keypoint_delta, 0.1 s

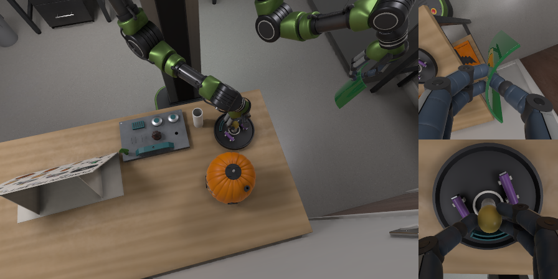R 119 878 406, 0 100 -9, -93 -3 -37, 21, tips 0 -20 145, 12 18 147, -12 19 146. L 492 616 462, -5 100 1, 96 5 -29, 0, tips 0 7 146, 12 -7 146, -12 -7 146. Base. Camera 959, 0 93 36, 100 -1 0

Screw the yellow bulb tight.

R498500500491497479516502522t500512496i500490496m500490497 L500500500t500493497i500507497m500507497 B500500500
